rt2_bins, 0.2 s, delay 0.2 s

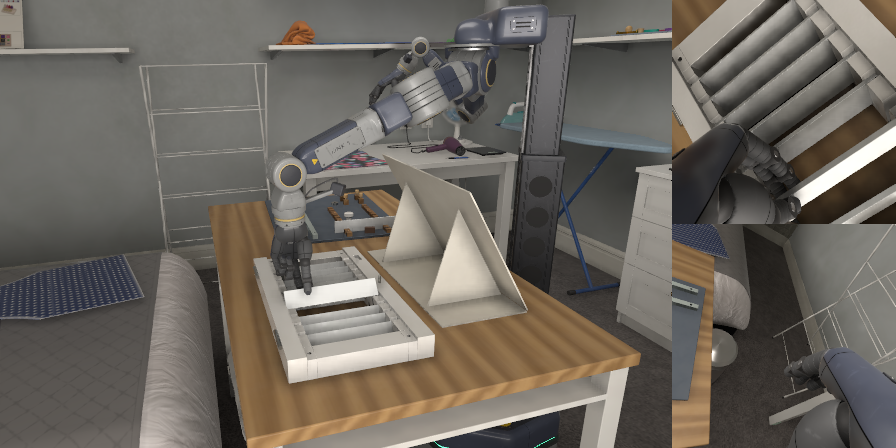R 398 -380 328, 0 0 -100, 100 0 0, 96, tips 15 -12 123, 21 106 124, 4 106 125, -13 107 122, -28 104 102. L 353 662 63, -34 46 -82, -42 70 58, 2, tips 15 -38 125, 23 -55 126, 6 -55 125, -11 -43 56, -22 -42 51. Base. Camera 32 1495 490, 28 -91 -31, -96 -29 -2

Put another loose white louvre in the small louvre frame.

0 128 128 128 128 128 128 0 128 128 128 128 128 128 128 128 128 128 128 128 128 128 128 126 130 124 129 128 128 255 128 128 128 128 128 128 128 128 128 128 128 128 128 128 128 128 128 128
